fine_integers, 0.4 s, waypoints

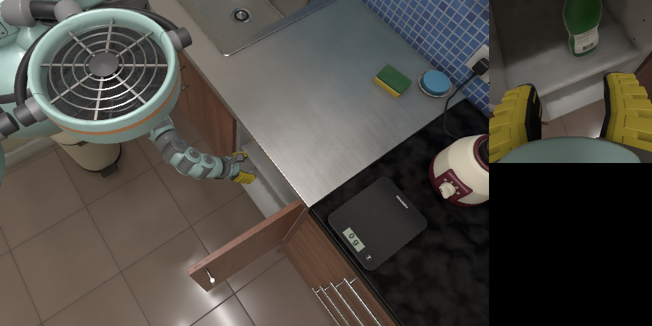R 389 -349 198, 76 -22 -61, -27 -96 0, 57. Camera 91 -697 1282, 25 31 -92, 82 -57 4
38879,-34877,19793,26889,-3710,13162,5722

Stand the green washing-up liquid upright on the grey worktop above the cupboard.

38861,-34903,17297,26888,-3717,13152,5597
